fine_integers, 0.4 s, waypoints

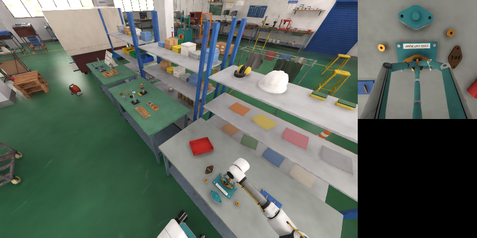R 537 7 953, 0 0 -100, 56 83 0, 2, tips 0 -8 199, 8 4 199, -5 2 199. Base. Camera 37 52 1987, 50 50 -71, 71 -71 0
53680,676,95306,-9278,-29996,-2,193,0,-808,19869,780,430,19901,-455,234,19871,0,0,0

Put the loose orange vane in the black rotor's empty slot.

53680,676,94306,-9269,-29993,-13,0,0,-265,19674,179,-236,19592,-338,44,19775,-1,0,0
